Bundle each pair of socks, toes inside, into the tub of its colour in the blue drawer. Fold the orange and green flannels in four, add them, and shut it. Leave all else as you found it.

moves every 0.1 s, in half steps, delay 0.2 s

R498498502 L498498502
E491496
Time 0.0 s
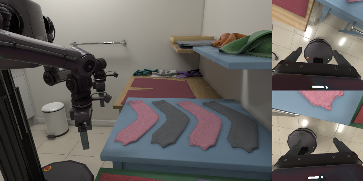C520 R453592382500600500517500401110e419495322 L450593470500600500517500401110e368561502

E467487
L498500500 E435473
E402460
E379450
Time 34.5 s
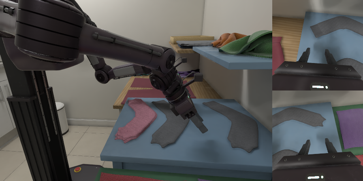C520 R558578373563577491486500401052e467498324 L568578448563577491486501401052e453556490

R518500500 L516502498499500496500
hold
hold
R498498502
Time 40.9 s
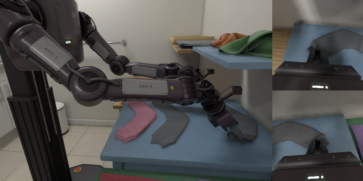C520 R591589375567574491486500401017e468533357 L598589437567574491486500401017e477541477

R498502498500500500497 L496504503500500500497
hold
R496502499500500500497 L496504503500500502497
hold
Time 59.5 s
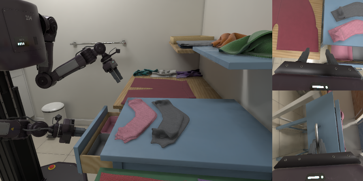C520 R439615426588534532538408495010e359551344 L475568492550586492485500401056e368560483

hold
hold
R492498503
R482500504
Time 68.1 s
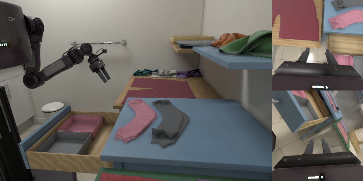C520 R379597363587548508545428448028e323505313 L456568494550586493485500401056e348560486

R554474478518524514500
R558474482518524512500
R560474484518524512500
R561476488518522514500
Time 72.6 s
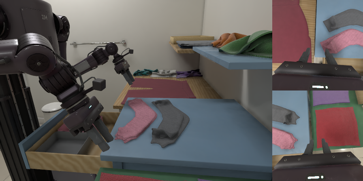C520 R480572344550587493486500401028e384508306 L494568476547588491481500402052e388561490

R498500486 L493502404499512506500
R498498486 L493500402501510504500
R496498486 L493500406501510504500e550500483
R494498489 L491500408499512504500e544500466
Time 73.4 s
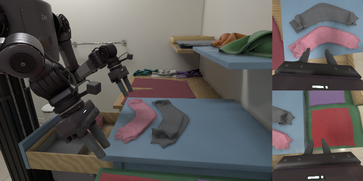C520 R479572338550587493486500401028e380502304 L490569433540591486466500406052e408560495

R494498487 L490506396502512502500
R496498488 L488508397503512504500
R496498488 L489508403505512503500
R496498488 L490510415504512501500
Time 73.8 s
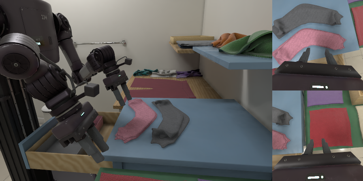C520 R478572334550587493486500401028e379499303 L489570410537592486458503409052e420557485

R497496490 L491510435502510502500
L493504467
L497500492498502500500
hold
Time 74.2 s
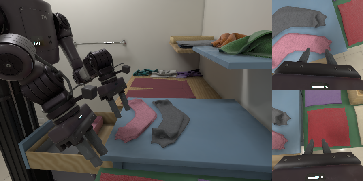C520 R478572331550587494486501401028e378497303 L487573391534593486451505413052e425553472

R498498502 L499498504
hold
hold
hold
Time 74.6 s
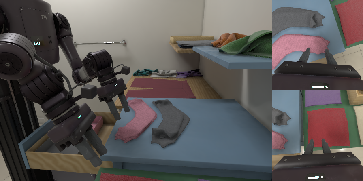C520 R478571331550587493486500401028e378496303 L487573390533593485450504414052e425553471

hold
hold
L500498500497500496500
L499500496495502491500
L501504492492502483500
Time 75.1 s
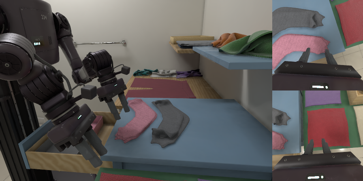C520 R478572331550587493486500401028e377496303 L487573390533593485450504414052e425553471

L502512488487500478500
L502520484487500476500
L497530480487502478500
L495540480489502479500
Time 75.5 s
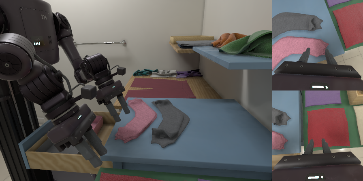C520 R478572331550587494486500401028e377496303 L487575387544588479450505414052e426553477

L496544484490500483500
L497540494492500489500
L498530500
L498522502
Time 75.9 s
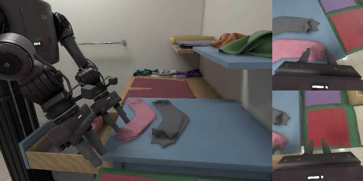C520 R478572331550587494486500401028e377496303 L487583383556578472450505413052e432552485

L496516501
L498510500
hold
L498502502
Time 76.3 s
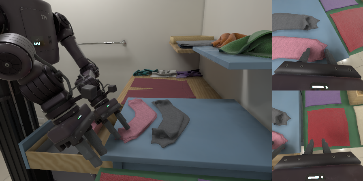C520 R478572331550587493486500401028e377496303 L487589383558576471450505413052e432552486

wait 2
L499502504502500500496
L499502506
L501502510
L504502514
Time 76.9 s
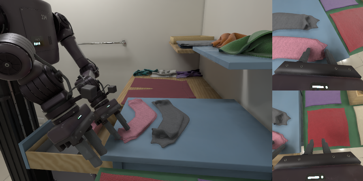C520 R478572331550587493486500401028e377496303 L487589383558576471450505413052e432552486

L506502515500500502496
L506504515
L504504516500500500496
L504502516
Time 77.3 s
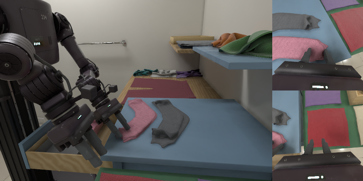C520 R478572331550587493486500401028e377496303 L488589384558576471450505414044e431552487

L504502512502500500496
L503504508
L501504506500500500496
hold
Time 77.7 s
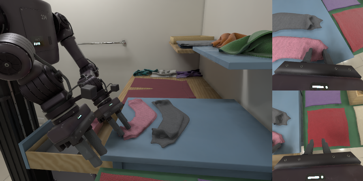C520 R478572331550587493486500401028e377496303 L489589386558576471450505414036e430553489

L499504504502500502496
hold
L498502502500500500496
hold
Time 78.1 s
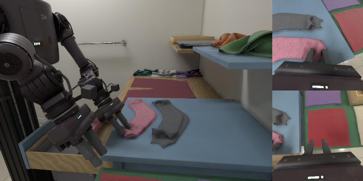C520 R478572331550587493486500401028e378496303 L489589387558576471450505414028e430553489

L498504502500500502496
hold
L498504502500500500496
hold
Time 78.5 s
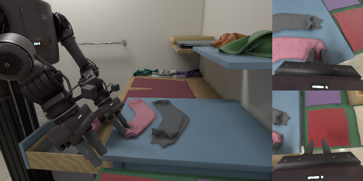C520 R478572331550587493486500401028e378496303 L489589387558576471450505414021e430553489

L498504502500500502496
hold
L496504503500500502496
hold
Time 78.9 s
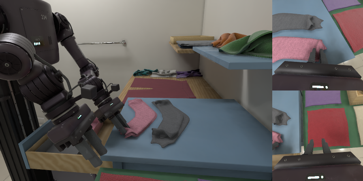C520 R478572331550587493486500401028e378496303 L489589387558576471450505414013e430553489

L498504502502500500497
hold
L499498504498500502497
L499490504496498503500
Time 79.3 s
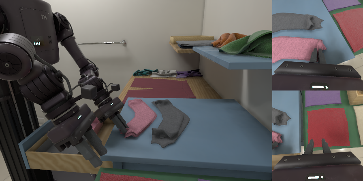C520 R478572331550587493486500401028e377496303 L489589387558576471450505414005e431552489

L499478508492494503500
L502464514489490506504
L505460520487488506500
L507460525485486506500
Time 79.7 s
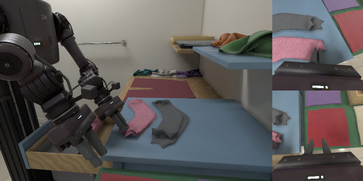C520 R478572331550587494486500401028e377496303 L489587387558576470452502412005e429553490

L510464531483484506500
L513470533483484506500
L513474535482484504500
L513474535480484505500
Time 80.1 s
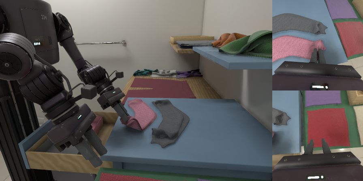C520 R478572331550587493486500401028e377496303 L491578393557575467461489408005e424555492

L513478537480484505500
L511482537482486502500
L511484539482486502500
L513488539480484503500
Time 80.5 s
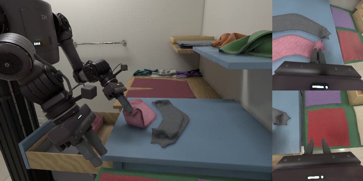C520 R478572331550587494486500401028e377496303 L494573400558573464473475407005e416558494

L513492539480484503500
L514494541480486503500
L514496541480488501500
L514498541478490501500
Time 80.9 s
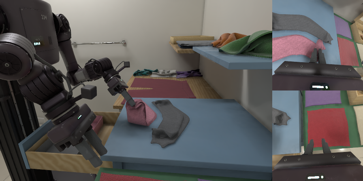C520 R478572331550587494486500401028e377496303 L497571408561569460484461409005e406560494

L516502540478494501500
L514510541478498503500
L513518539478500503500
L511526535478500503500
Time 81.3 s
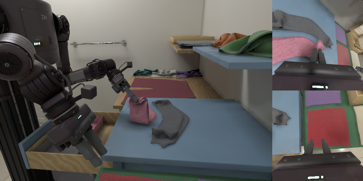C520 R478572331550587494486500401028e377496303 L501571417563563454491447416005e392561488

L508530527480500503500
L505530520482500502500
L502526514488500502500
L499518508492500501500
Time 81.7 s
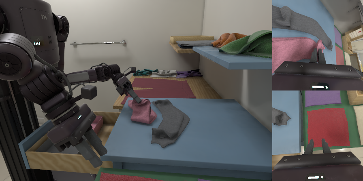C520 R478572331550587493486500401028e378496303 L504576424562556444492434425005e386560479

L499510504
hold
hold
hold
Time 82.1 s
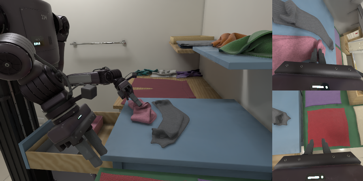C520 R478572331550587493486500401028e377496303 L504581426561553441493429430005e386560478

L501500504500500498535
L501502508
L499504508
hold
hold
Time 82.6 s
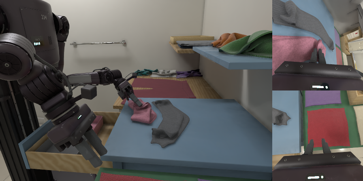C520 R478572331550587493486500401028e377496303 L505581426561552441492429429005e386560478

hold
hold
hold
hold
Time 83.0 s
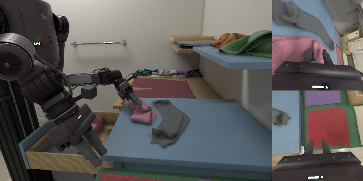C520 R478572331550587494486500401028e377496303 L505581427561552441492429430040e385560479

L499494504
L497490510
L497484521
L496478533
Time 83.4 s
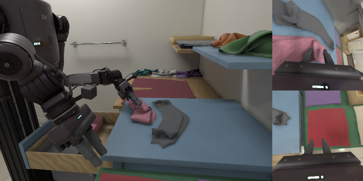C520 R478572331550587493486500401028e377496303 L504581427561552441492429430040e385560479

L496474541500502500500
L495472549502502500500
L497472563510504501500
L496470575518506502500
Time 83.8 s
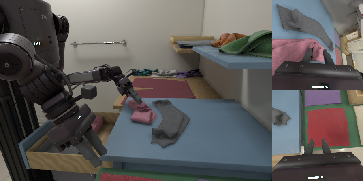C520 R478572331550587494486500401028e377496303 L504577433561552441492429430040e386560480

L498468585523506503500
L497470593523506503500e559500575
L495474598521506503500e552490616
L491478598523506503500e541474640
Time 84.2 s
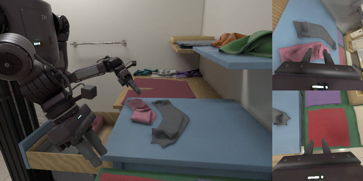C520 R478572331550587494486500401028e377496303 L503570448559560445490438422040e393561488

L487486595527506502500e531460637
L484490589529504502500e521452624
L484494587531504502500e513444611
L483494585531502502500e508434604
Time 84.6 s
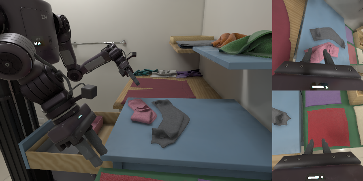C520 R478571331550587493486500401028e377496303 L502566469555570455488453412040e401556515

L483496583531502502500e501426595
L484498577529502502500e499426581
L488498558521502503500e499444555
L491500536512502502500e500464532
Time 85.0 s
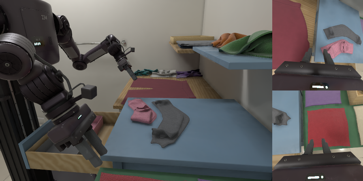C520 R478571331550587493486500401028e377496303 L498565488554580472487475404040e402542538

L494500517508500501500
hold
hold
hold
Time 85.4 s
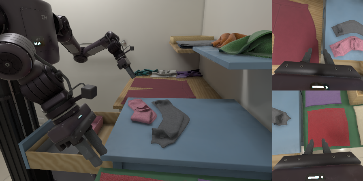C520 R478572331550587493486500401028e377496303 L496565497552583481486486402040e402533547

R498498514498498500518
R500496532
R504494558500496498500
R507492578500494498500
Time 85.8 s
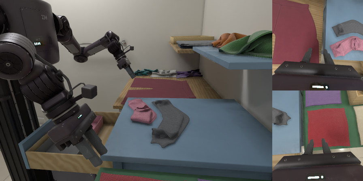C520 R478572333549587493487500401028e378497303 L496565497552583481486486402040e402533547

R507492592500494500500
R507494596500492500500
R507494596500492500500
R507496594500492500500e578540536
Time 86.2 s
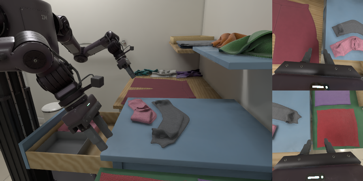C520 R480570348550586495491500400046e385510306 L496565497552583481486486402040e402533547

R509496596500492500500e587514530
R509496594500492500500e589500532
R509496594500492500500e592492538
R509498592500494500500e595484542
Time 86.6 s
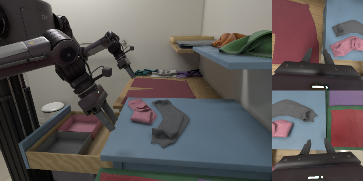C520 R482569370551586498497500400046e401519313 L496565497552583481486486402040e402533547

R509498592500492502500e593476546
R509498592500492502500e588470553
R509498592500492500500e585462557
R509498592500492500500e581454562
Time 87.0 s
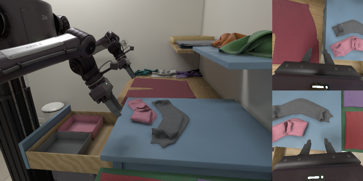C520 R484569390550586501503499400046e422516322 L496565497552583481486486402040e402533547

R511500595500490500500e576450570
R512500599498488500500e572448581
R512502603498488500500e565448590
R514502603498488500500e549468594
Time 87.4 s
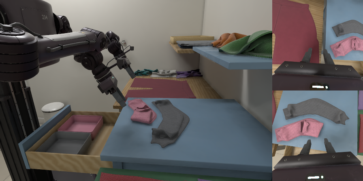C520 R487569411550586504509499400046e440506336 L497565497552583481486486402040e402533547

R514502603498488498500e535492594
R512504601500488498500e523504592
R513506595500488500500e515506583
R514508587498488500500e509504582
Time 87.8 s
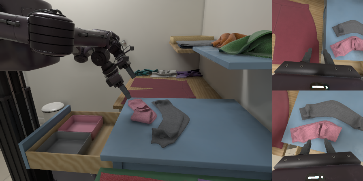C520 R491570435550587506518496402046e451499358 L497565497552583481486486402040e402533547

R512508575498490498500e505504568
R510510561500490498500
R510514545500490498500
R508518531500494500500e496518529
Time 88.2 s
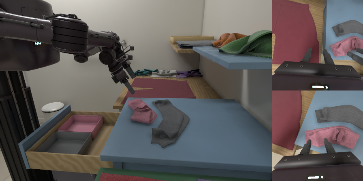C520 R494572454549587509526495404046e454500375 L497565497552583481486486402040e402533547

R507526523500498500500
R506534515
R503528510
R500518502
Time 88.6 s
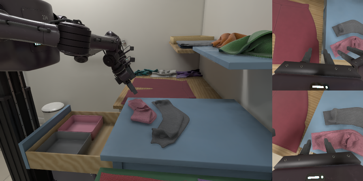C520 R497577463549587510531494405046e453503383 L496565497552583481486486402040e402533547

hold
R498500498
hold
hold
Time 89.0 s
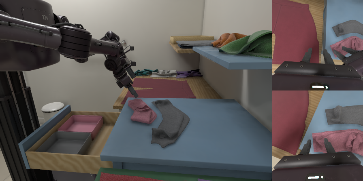C520 R498582464549587510531494405046e452505384 L496565497552583481486486402040e402533547

hold
hold
R497498496
hold
R497498496
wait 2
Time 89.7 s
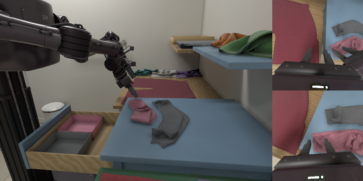C520 R498582464549586510531494405046e452505384 L496565497552583481486486402040e402533547

R498502498
R498508498
R498516498
R498522498
R496522499
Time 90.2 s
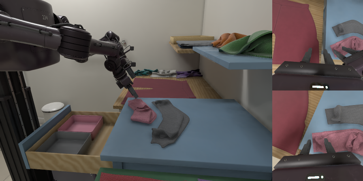C520 R498583464549586510531494405046e452506384 L496565497552583481486486402040e402533547

R496520499
R498516498
R498512498
R498508498
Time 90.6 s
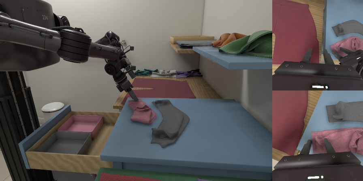C520 R497588464549586510531494405046e452508384 L496565497552583481486486402040e402533547

R498506498
hold
hold
hold
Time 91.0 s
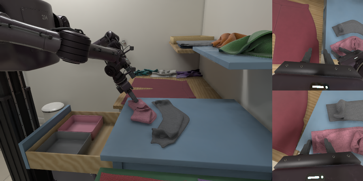C520 R497589464550586510531493405046e451509385 L496565497552583481486486402040e402533547

hold
R498508498
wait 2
R499508496502500502495
R499508494
R501508490
R500508488502500502495
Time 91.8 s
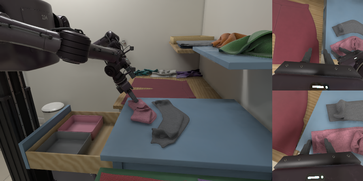C520 R497589464550586510531493405046e451509385 L496565497552583481486486402040e402533547

R502508488
R502508486500500502495
R504508481e503494492
R504508483500500502495
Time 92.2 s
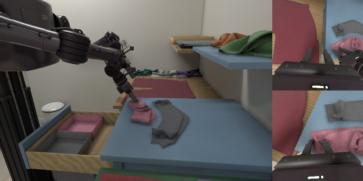C520 R498589463550586511531494405037e451509383 L496565497552583481486486402040e402533547

R502508486
R501508490500500502495
hold
R497510496500500500495
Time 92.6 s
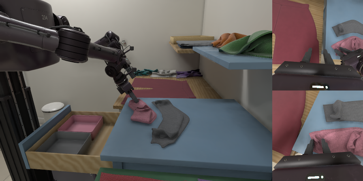C520 R499589461550586511531494405027e452507382 L496565497552583481486486402040e402533547

hold
R497510496502500502495
hold
R496510499500500502496
